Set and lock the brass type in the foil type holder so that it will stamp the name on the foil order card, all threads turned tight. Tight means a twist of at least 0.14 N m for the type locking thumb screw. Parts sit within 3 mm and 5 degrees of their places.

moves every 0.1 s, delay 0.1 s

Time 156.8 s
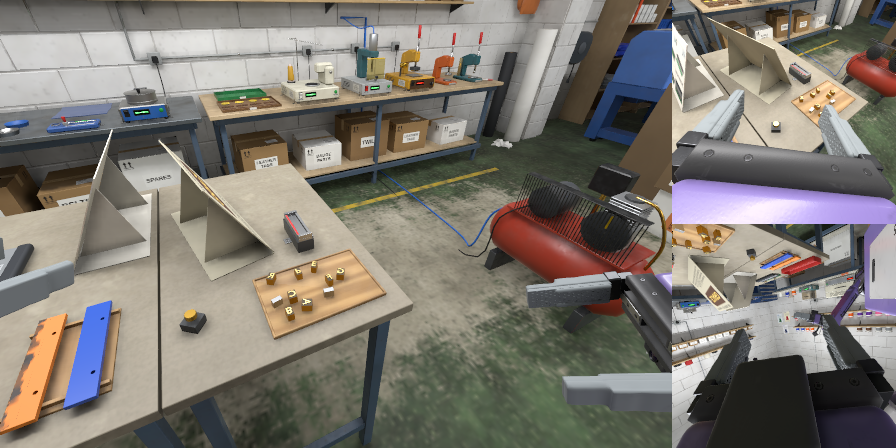C535 R550567297409537519480502402094e629601228 L410560318523534591595512471094e368599215 E496535

hold
E492500
E472501
E443502
E411504
E381505
E358505
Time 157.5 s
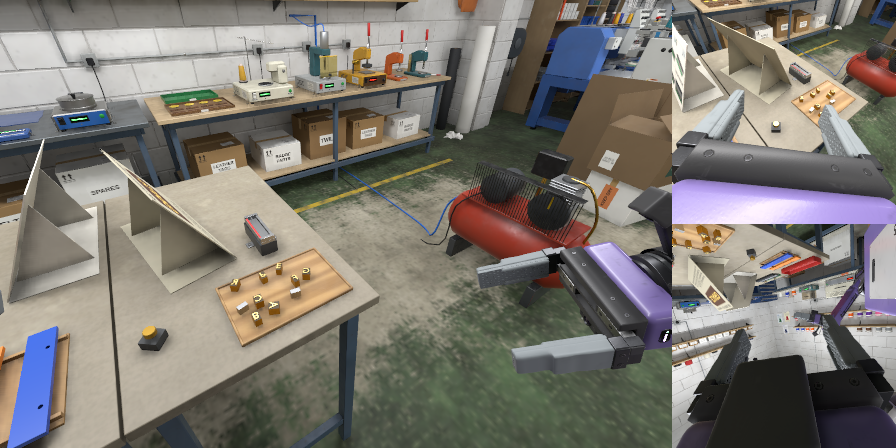C535 R532567307407537496505502400094e625601260 L391560294500534594599512495094e375599184 E482535

E344506
E339506
E344506
E359505
E383504
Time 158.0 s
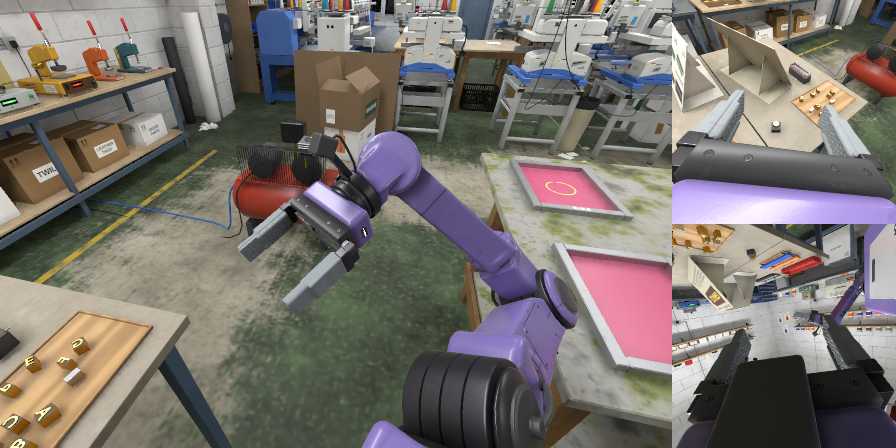C537 R464566307439537430576502435094e563600342 L376560196432534565572512569094e446599108 E436537

E414503
E448502
hold
hold
hold
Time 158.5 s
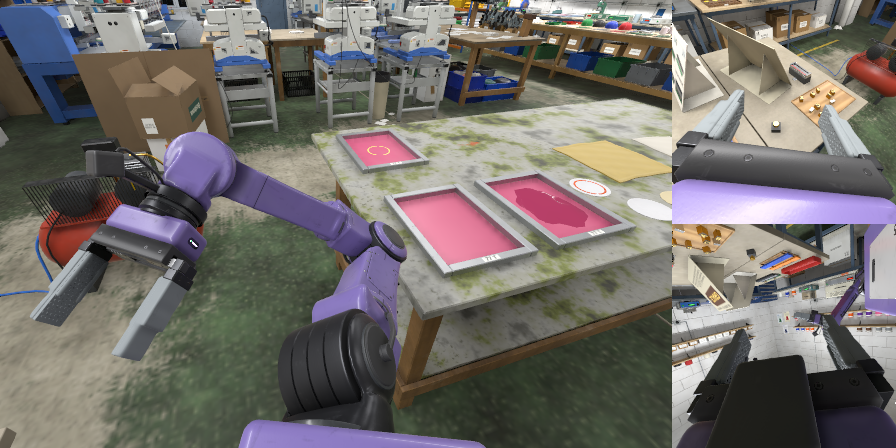C538 R438566289468537412594502467094e517600357 L397559154413534536542512590094e493598098 E414538

hold
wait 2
E503501
E519504
E548510
E582517
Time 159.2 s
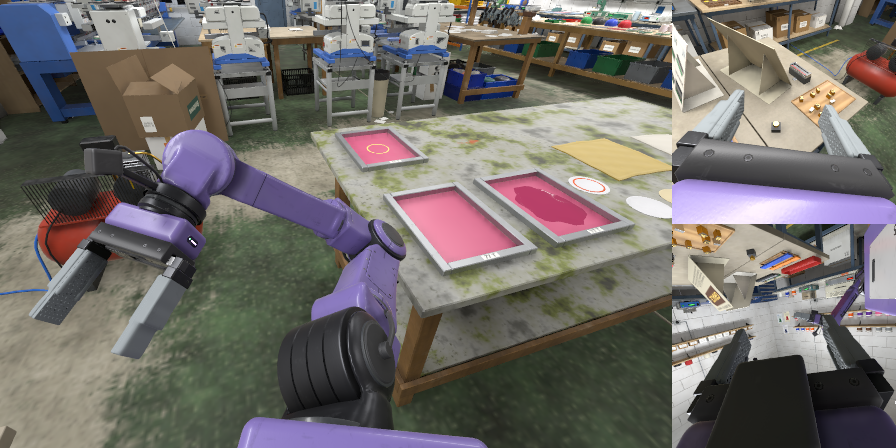C539 R442566293463537415592502461094e524600356 L392559160415534541547512587094e485598098 E418539

E606522
E613523
E599520
E567514
hold
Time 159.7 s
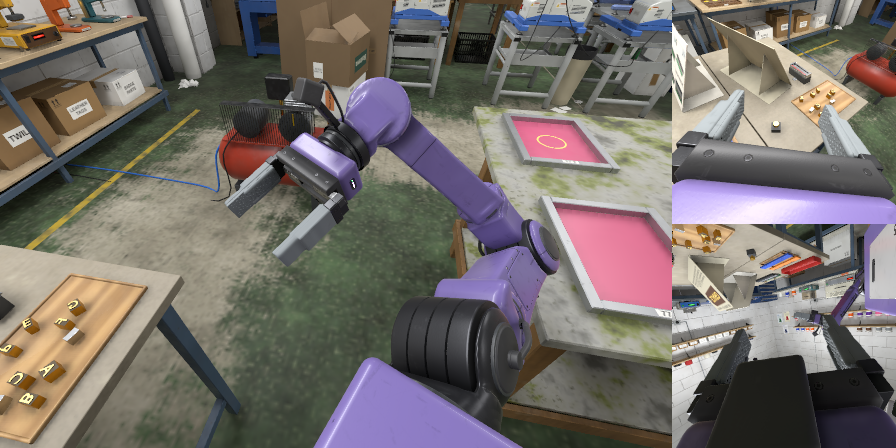C545 R481564314426537444561502421094e584598328 L372557222447534577584512553094e423596123 E447545

hold
hold
hold
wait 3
R499500501
R496501505502503500500
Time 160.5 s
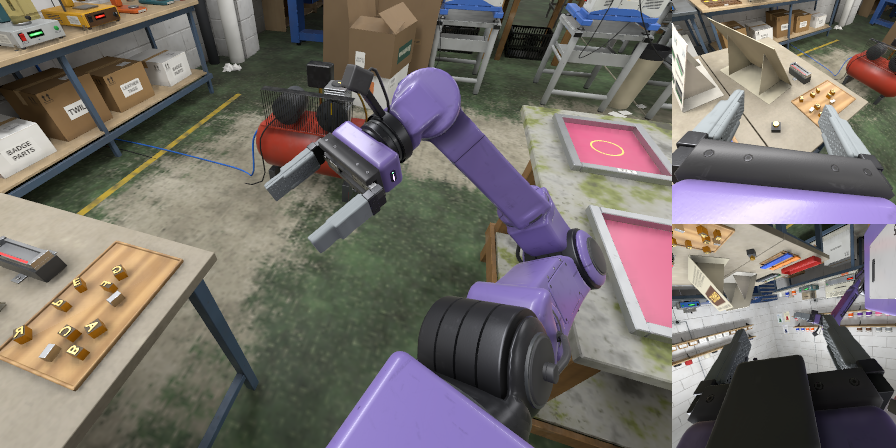C545 R485563315423537447557502418094e588597324 L372557229450534580587512549094e418596127 E450546

R491502512504506501500
R485503519507510502500
R480503528509514503500
R475501536512518505500
R473498544516521507500
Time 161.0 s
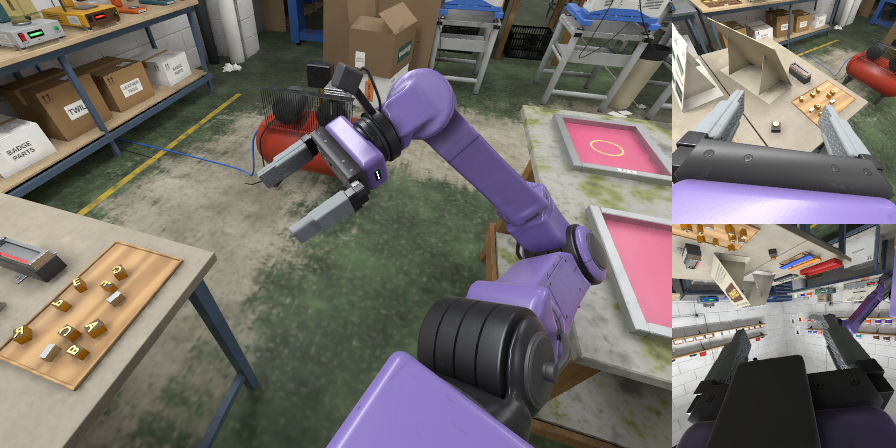C545 R478565324415539464543513411094e588595325 L372557229450534580587512549094e418596127 E450546

R471493550519523509500
R472485555523524512500
R473476556526524515500
R475466554530523518500
R478455546533520521500
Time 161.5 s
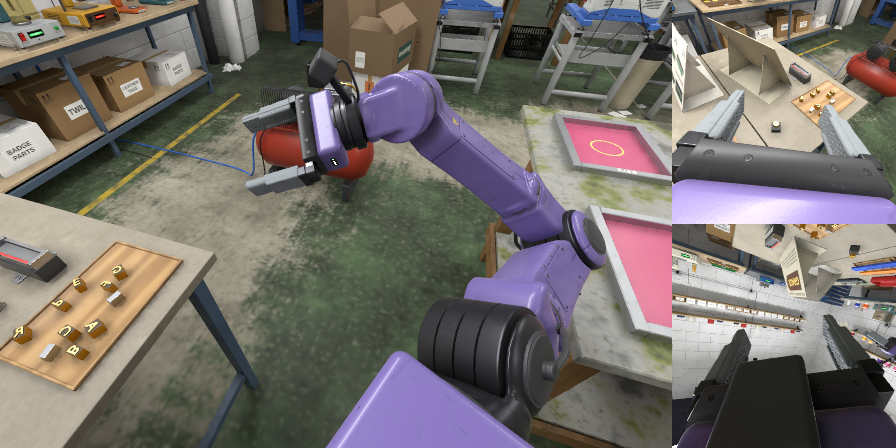C545 R466557347404526508506549413094e587590329 L372557229450534580587512549094e418596127 E450546

R480445533537516524500
R482438516541510526500
R484436495544504526500e494484509
R485440472547496525500e493484509
R486450449550489522500e492483509
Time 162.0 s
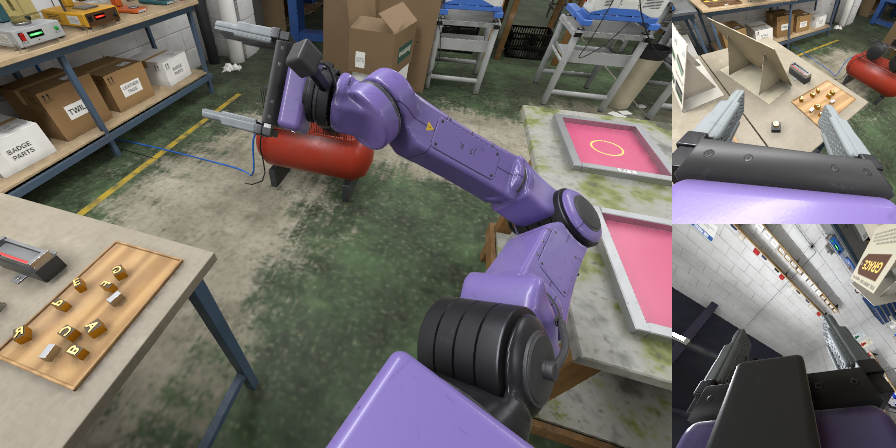C545 R457532352405479522471586458094e583583333 L372557229450534580587512549094e418596126 E450546

R487466430553483518500
R489488416555478512500
R491514409555474505500
R493541409556471497500
R497566418556471489500
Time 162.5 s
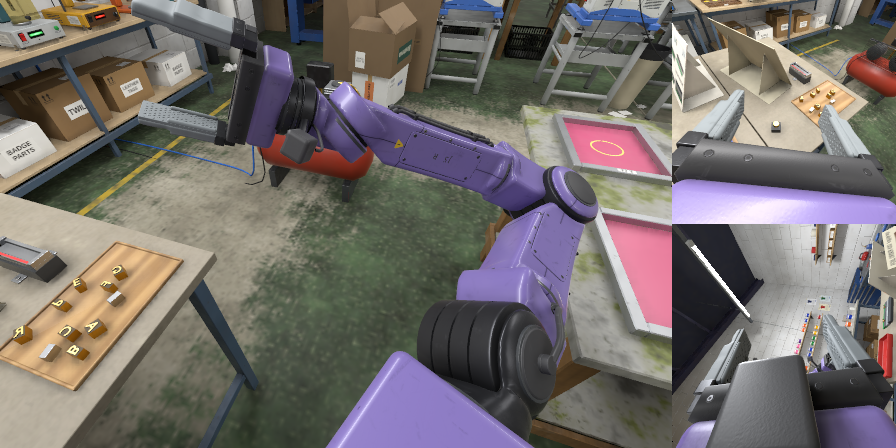C545 R453527321411464471459590515094e580578337 L372557229450534580587512549094e418596127 E450546

R501586435556473483500
R506600456555476478500
R511607479554480475500
R515606503553485473500
R518598524552490473500
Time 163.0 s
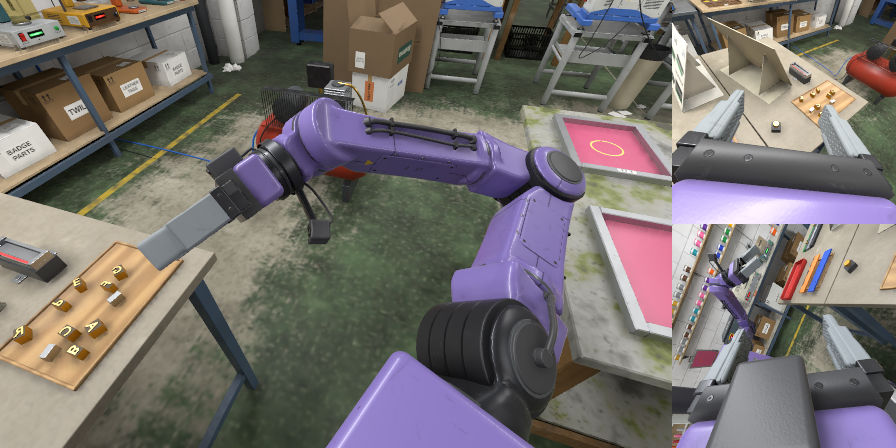C545 R455571299432538437467560573094e574571341 L372557229450534580587512549094e418596127 E450546

R520585540550494473500
R520570551547498475500
R519554558544501478500
R518539560540502481500
R516526558536503484500
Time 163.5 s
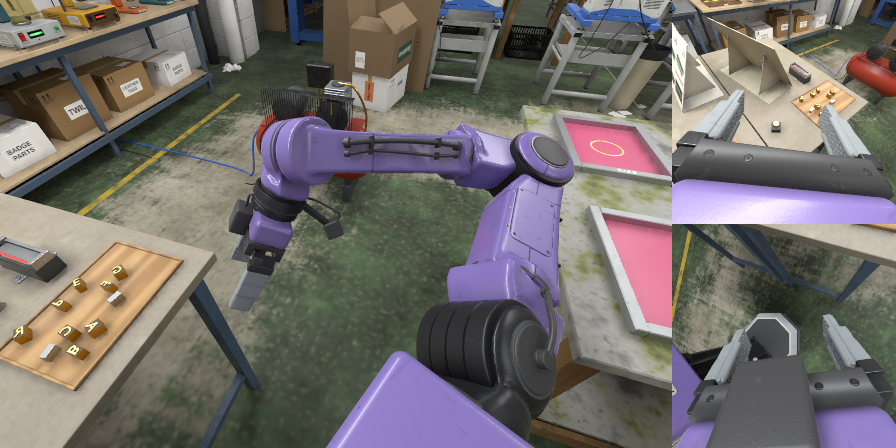C545 R464601321458589482477509597094e569567344 L372557229450534580587512549094e418596127 E450546

R513515552532504487500
R510507544527504490500
R508502535522504492500
R506500526516503495500
R504499516510502497500
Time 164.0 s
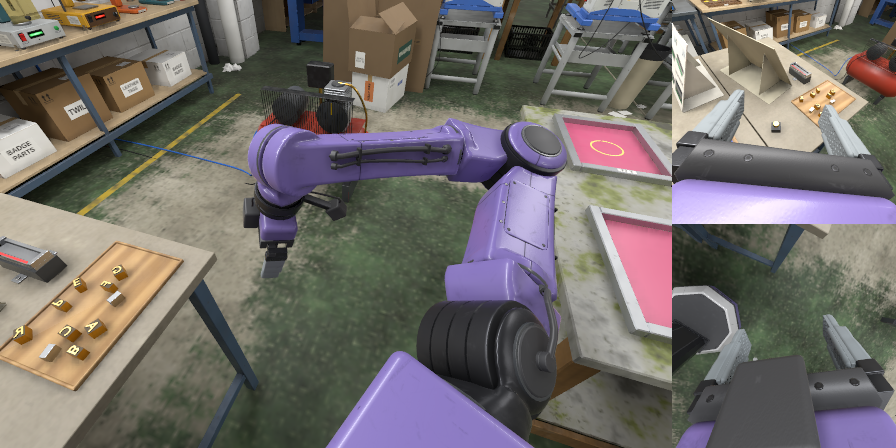C545 R469605340473594521481474595094e566564345 L372557229450534580587512549094e418596127 E450546

hold
hold
hold
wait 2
R500500500 B500500498
B500500493
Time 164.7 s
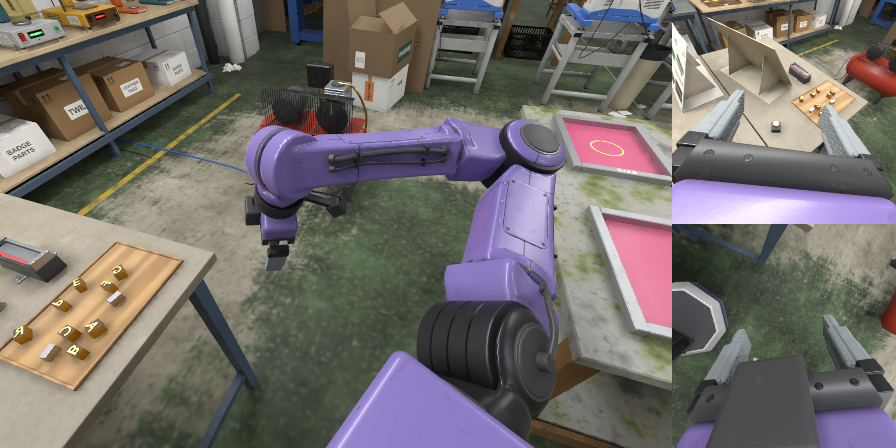C545 R469605342474593524481470594094e565564345 L372557229450534580587512549094e418596127 E450546

B500500484
B500500474
R501500501 B500500464
L501500502 B500500456
B500500449
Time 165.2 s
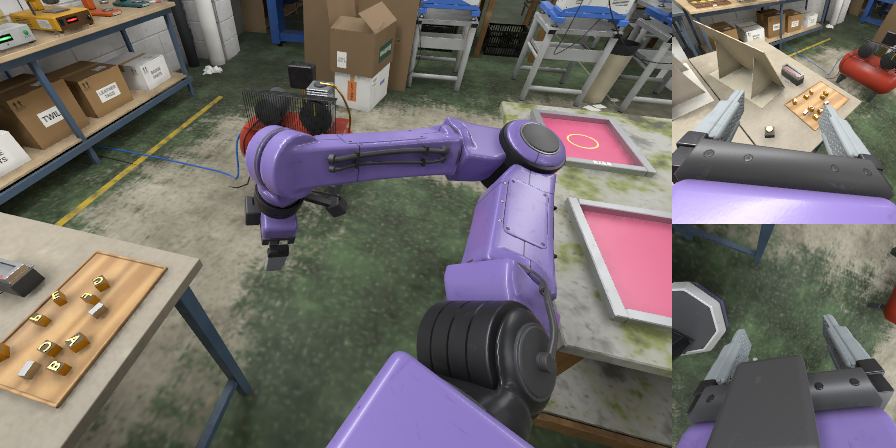C545 R469605342474593524481470594094e568564344 L372557229450534580587512549094e416596128 E450546

R501500500 B500500442
B500500435
R501500500 B500500429
L500499501 B500500424
B500500420
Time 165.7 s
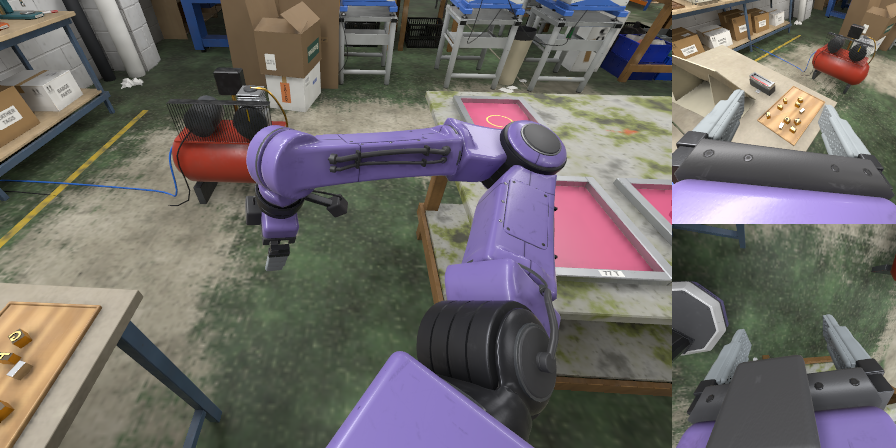C545 R469605342474593524481470594094e569564343 L372557229450534580587512549094e415595129 E450546

B500500417
B500500415
B500500414
R501500500 B500500415
B500500416
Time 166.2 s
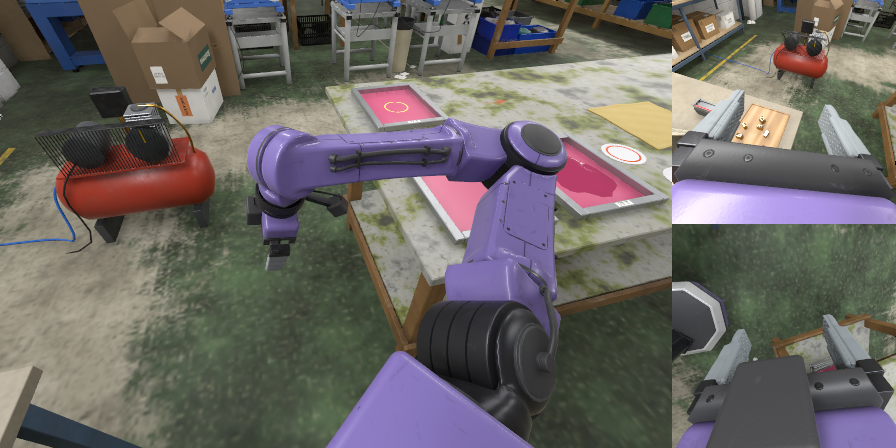C545 R469605342474593524481470594094e570564343 L372557229450534580587512549094e415595129 E450546

B500500418
B500500421
B500500425
B500500431
B500500437
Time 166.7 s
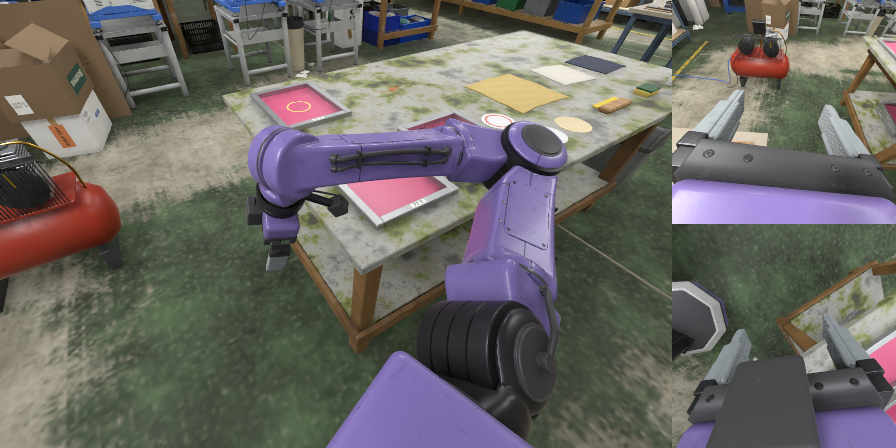C545 R469605342474593524481470594094e569564343 L372557229450534580587512549094e415595129 E450546

B500500444
R499499499 L500500499 B500500451
B500500459
B500500468
R499500500 L500500499 B500500477
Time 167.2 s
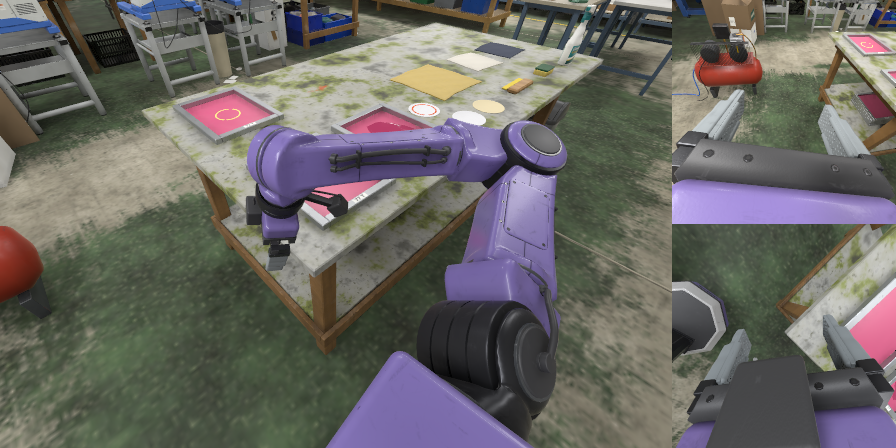C545 R469605342474593524481470594094e567564344 L372557229450534580587512549094e416595127 E450546

L500500498 B500500486
R499500500
R499500499 B503500501
B508500505
B513500508
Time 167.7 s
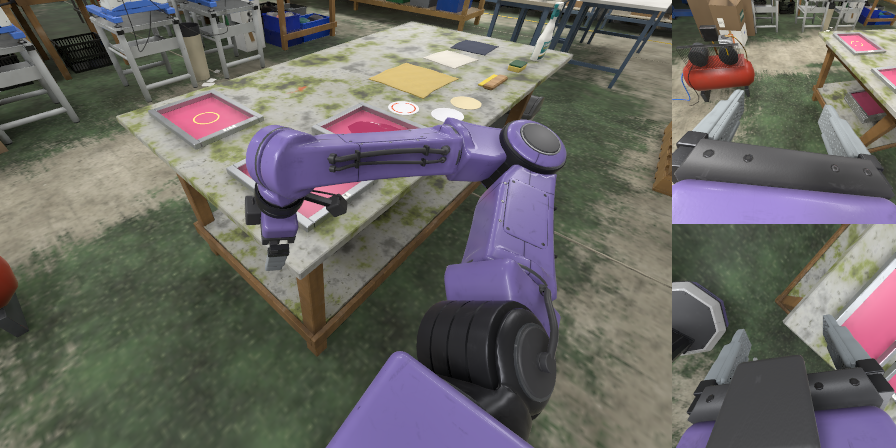C545 R469605342474593525481470594094e564564346 L372556229450534580586512549094e417596127 E450546

B517500510
B522500513
B527500515
B532501517
B536501520
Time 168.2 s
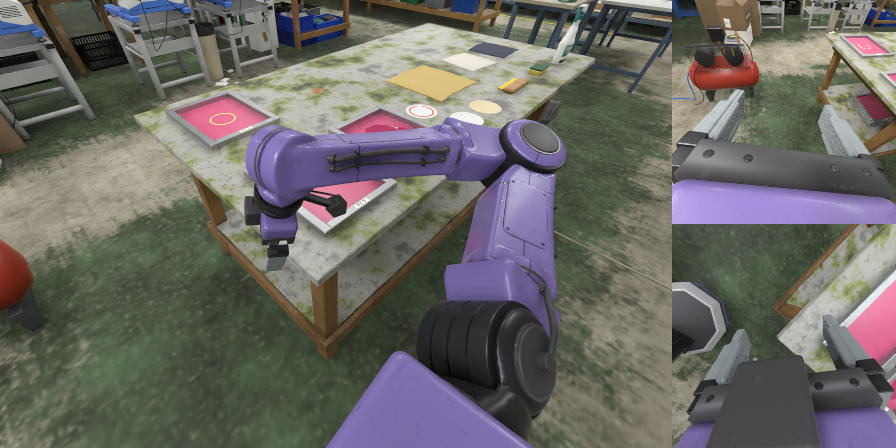C545 R469605342474593524481470594094e562564347 L372557229450534580586512549094e417596127 E450546

L498501500 B540501521
B545501522
B549501525
B552501528
B556502530
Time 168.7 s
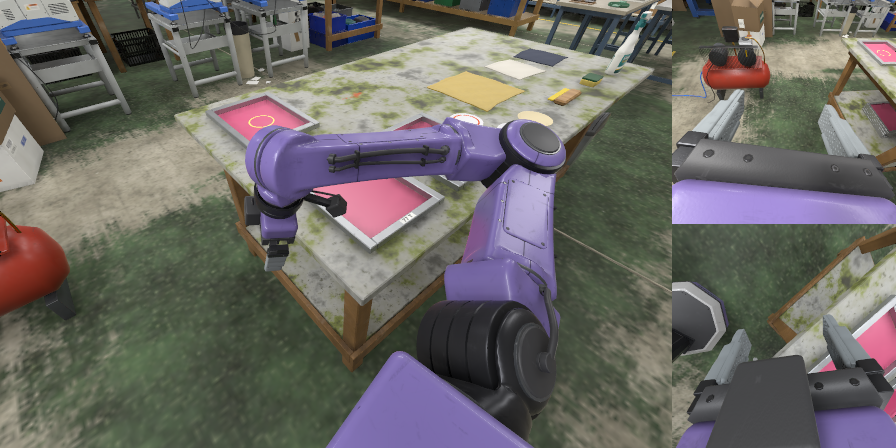C545 R469605342474593524481470594094e561564347 L372557228450534580587512549094e416596127 E450546

R499500500 B559502532
B563502532
B565502532
B568502535
B570502537
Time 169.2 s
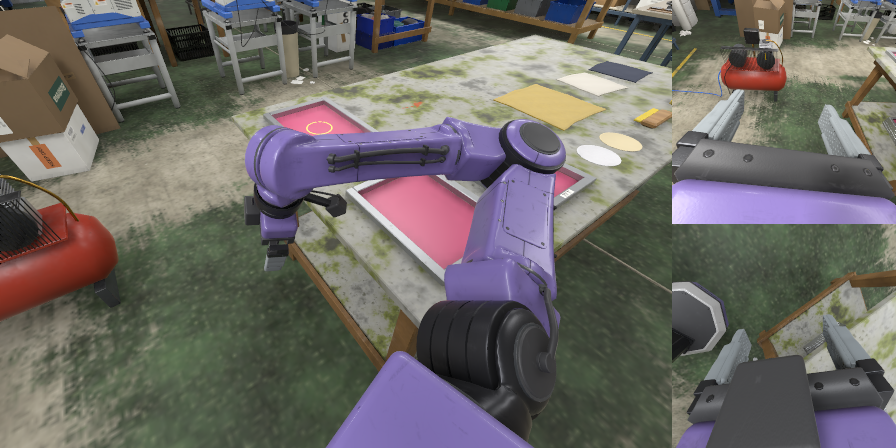C545 R469605342474593524481470594094e561564348 L372557228450534580587512549094e416596128 E450546

B572503538
B574503539
B576503539
R499500500 B577503539
B577503541
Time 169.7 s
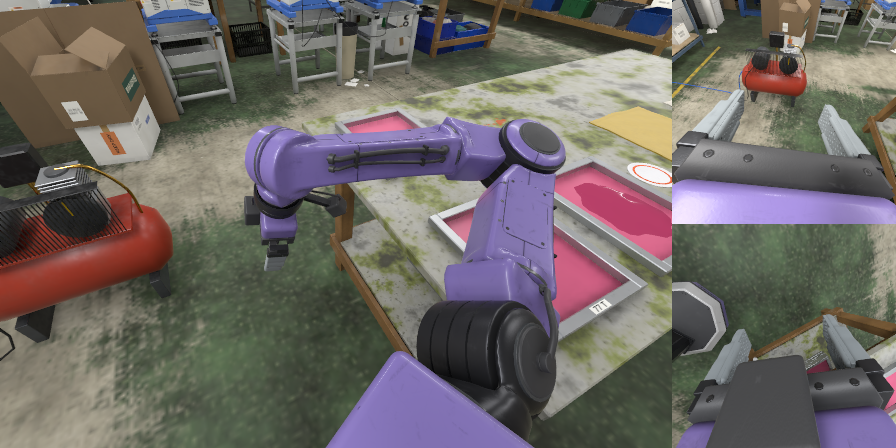C545 R469605342474593524481470594094e560564348 L372557228450534580587512549094e416596128 E450546

L500500499 B578503540
B578503540
B578503541
B578503541
B578503540
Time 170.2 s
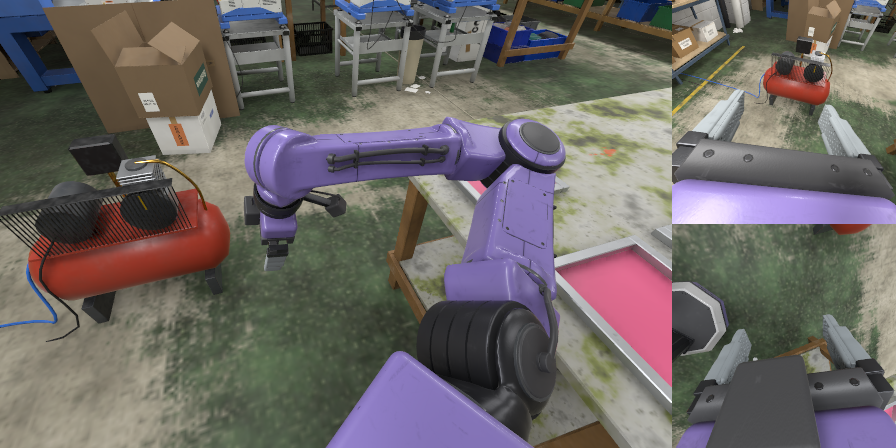C545 R469605342474593524481470594094e560564348 L372557228450534580587512549094e416596128 E450546

B576503540
B575503539
B573503538
B571503536
B569503535
